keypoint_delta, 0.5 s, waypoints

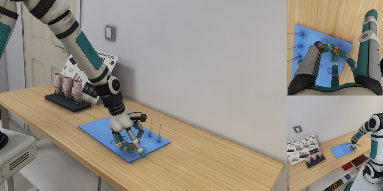R 9 500 832, 42 91 6, -90 42 -12, 22, tips 0 -18 146, 102 -33 139, 12 16 146, -11 16 147, -105 -34 136. Base. Camera 1372, 4 34 94, 99 -11 0

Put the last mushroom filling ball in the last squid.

R442452568482506521511494515t500508496i493503504m495494496r504494496l504502503 B500500500
